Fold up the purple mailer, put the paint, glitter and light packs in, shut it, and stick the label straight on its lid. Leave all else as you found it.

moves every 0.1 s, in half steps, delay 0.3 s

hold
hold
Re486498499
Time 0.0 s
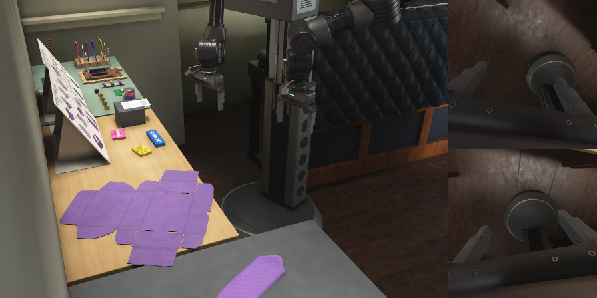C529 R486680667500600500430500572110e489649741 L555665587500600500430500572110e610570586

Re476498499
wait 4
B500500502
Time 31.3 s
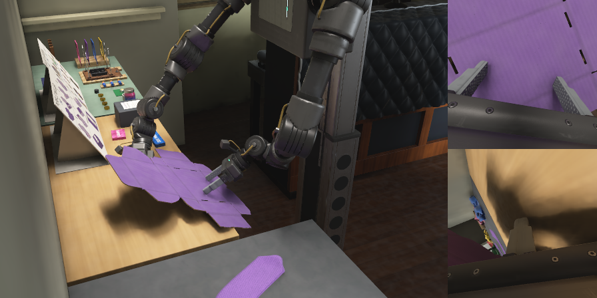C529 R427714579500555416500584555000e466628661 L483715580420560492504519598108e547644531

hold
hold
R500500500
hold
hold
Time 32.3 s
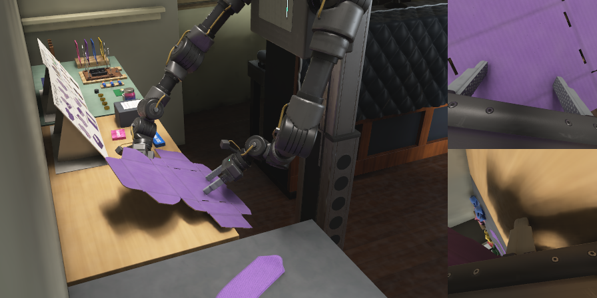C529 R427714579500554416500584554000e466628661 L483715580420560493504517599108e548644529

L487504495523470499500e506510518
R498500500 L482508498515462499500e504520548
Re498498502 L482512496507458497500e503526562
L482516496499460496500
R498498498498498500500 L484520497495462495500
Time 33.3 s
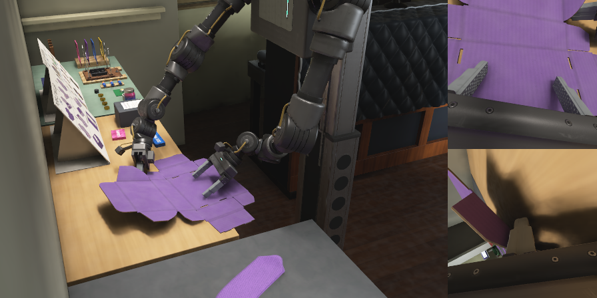C529 R427713580501553415498585553000e466627661 L477714578424559474466497594108e549647542

R499500496
hold
hold
R502488498494490507500
R506472499489478514500 L503518497
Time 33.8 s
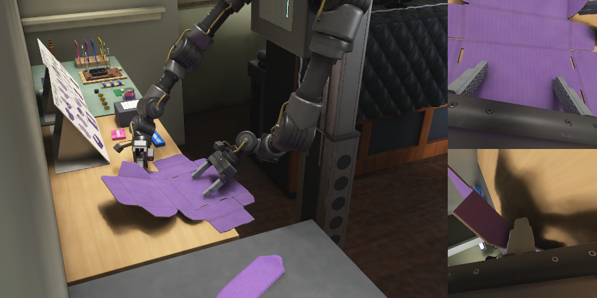C529 R428710580503549413490587549000e465627663 L477715578425559471464500593108e548647544

R512458503488472510500
R517452508490474498500
R520458511495478485500
R518468510500484480500
R517476508505488477500
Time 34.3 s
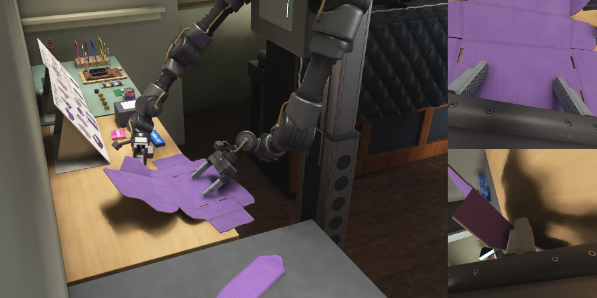C529 R429706580510545411479588542000e463625665 L477714578425559471464500593108e548647544

R516476510507488477500
R522476513511486476500
R527478516518482475500
R529480517522480474500
R531478517524480477500
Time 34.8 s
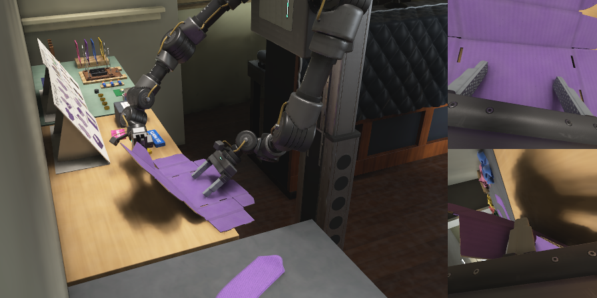C529 R435697583531542415489591541000e456618667 L477714579425559471464500593108e548648544

R540480523526480485500
R551484530528480496500e464452533
R559494538525476508500
R559502538521474517500
R549512529514480521500
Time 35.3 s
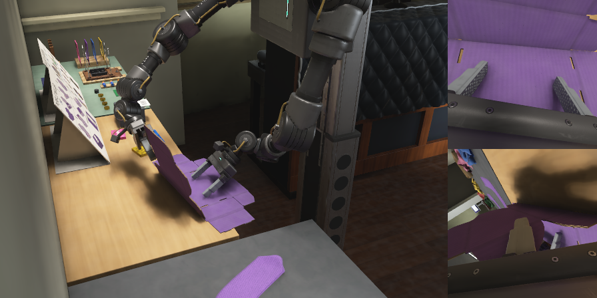C529 R442692587549549428496584555000e451611665 L477715578425559471464500593108e548647544

R535518520505488522500
R527522516502494521500
R524524513499496522500
R526530514500498527500
R525536516502502529500
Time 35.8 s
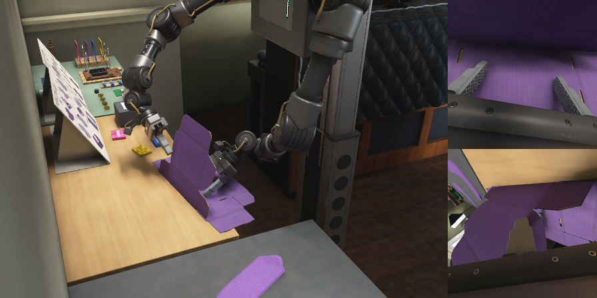C529 R454693595551566445476573564000e445604675 L477715578425559471464500593108e548647544

R520528511502502521500
R507512504
R482484490500500492500
R458462478500498480500
R436456465498502471500
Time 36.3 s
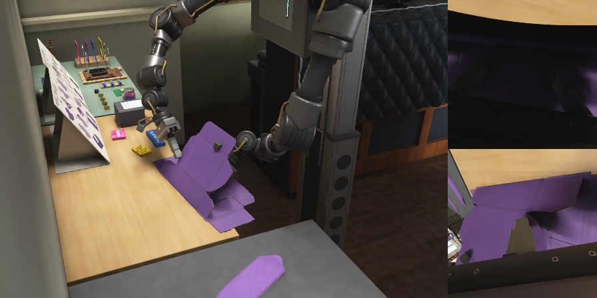C529 R460699599537575445461566565000e447606684 L477715579425559471464500593108e548647544

R433462461499506469500
R453478471500508480500
R478490487500504492500
hold
hold
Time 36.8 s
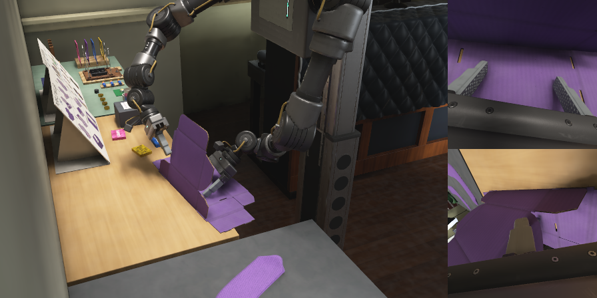C529 R451692594547568444473571564000e445603675 L477715578425559471464500593108e548647544

R498502498
R492504492501502496500
R479504483500508490500
R467506481499512485500
R462508477500516484500
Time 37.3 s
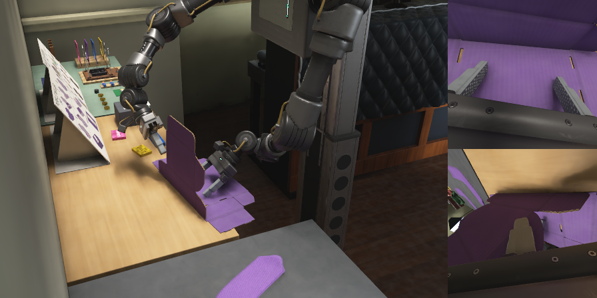C529 R448691593549566443477573565000e445603673 L477715579425559471464500593108e548647544

R462512479498516491500
R457518480495520505500
R452522485494522517500
R449524489493524523500 L502518498
R454520494494516527500e500510537 L502518498
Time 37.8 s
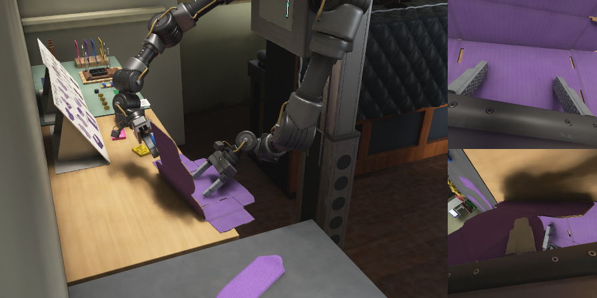C529 R442692588549561438490575566000e448606664 L477715578425559471464500593108e548647544

R460514504497504532500e492496537
R467508511500494537500e486484534
R469506518502490539500e486484534
R473506521502488539500
R474508523502488537500
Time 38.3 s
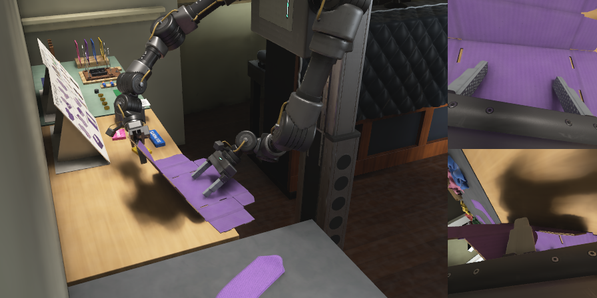C529 R432696586528565430484576564000e449609670 L477715579425559471464500593108e548648544

R474512523502488537500
R477512522502490537500
R481516520504490538500
R483518521504490538500
R487522522502488539500
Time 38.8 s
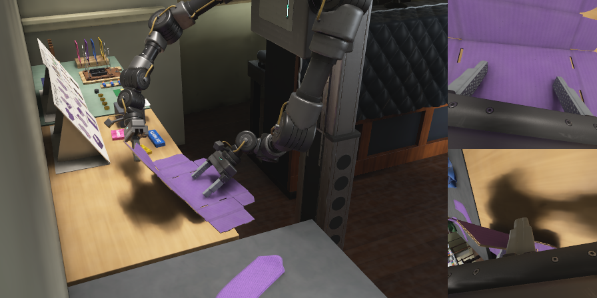C529 R425698592512573432455565561000e446606678 L477715579425559471464500593108e548648544

R491526523502488537500
R496528520502488537500
R497530514502488539500
R499532506502490539500e514522503
R503534497502490539500
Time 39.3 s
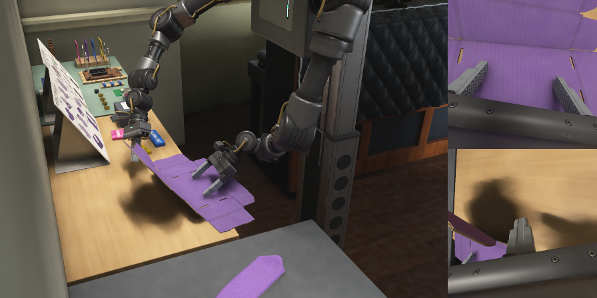C529 R422702597494575434431545557000e447607684 L477715579425559471464500593108e548648544

R503530486502488537500
R504530482502488537500
R505526477502488537500
R505524477502490537500
R505518479501492531500
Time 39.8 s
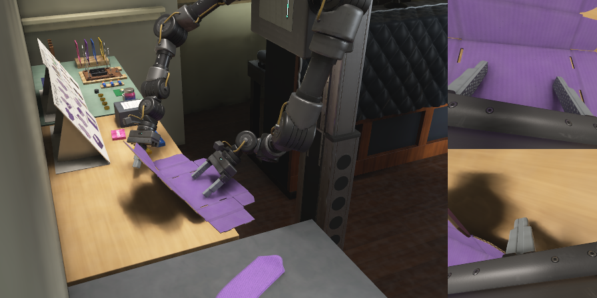C529 R422709598477571434415518550000e450612684 L477715579425559471464500593108e548648544

R503510488500496516500
hold
L503518497
hold
hold
